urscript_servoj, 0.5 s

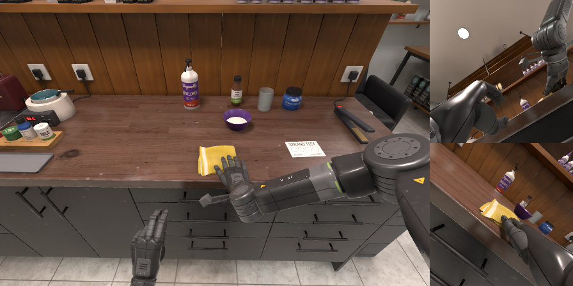R joints 86 21 -124 99 11 -63 115, 539 -49 868, 35 3 -94, 93 8 35, 30, tips 56 104 74, 27 144 97, 4 153 102, -18 144 98, -40 123 85. L joints 33 42 -102 101 -94 -96 124, 386 142 906, 99 -12 -12, -12 1 -99, 30, tips 11 -28 124, 21 -75 126, 4 -73 126, -10 -43 56, -22 -42 51. Torso joints 343. Base. Head 0 39. Camera 83 1 1445, 77 0 -64, 0 -100 0
servoj([1.4991, 0.3608, -2.1624, 1.7234, 0.1911, -1.1068, 2.0111]) # right
rq_move(176) # right
set_thumb([0.056, 0.104, 0.074]) # right
set_index([0.027, 0.144, 0.097]) # right
set_middle([0.004, 0.153, 0.102]) # right
set_ring([-0.018, 0.144, 0.098]) # right
set_little([-0.040, 0.123, 0.085]) # right
servoj([0.5699, 0.7245, -1.7805, 1.7549, -1.6378, -1.6720, 2.1642]) # left
rq_move(174) # left
set_thumb([0.011, -0.028, 0.124]) # left
set_index([0.021, -0.075, 0.126]) # left
set_middle([0.004, -0.073, 0.126]) # left
set_ring([-0.010, -0.043, 0.056]) # left
set_little([-0.022, -0.042, 0.051]) # left
set_torso([0.343])
set_base([0.000, 0.000, 0.0000])
set_head([-0.0015, 0.6820])

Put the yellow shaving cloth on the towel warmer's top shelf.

servoj([1.5079, 0.4171, -2.1845, 1.7264, 0.1106, -0.9647, 1.9799]) # right
rq_move(177) # right
set_index([0.027, 0.143, 0.097]) # right
set_ring([-0.018, 0.145, 0.097]) # right
set_little([-0.040, 0.123, 0.086]) # right
set_ring([-0.010, -0.042, 0.056]) # left
set_little([-0.022, -0.041, 0.051]) # left
set_head([0.0005, 0.6801])
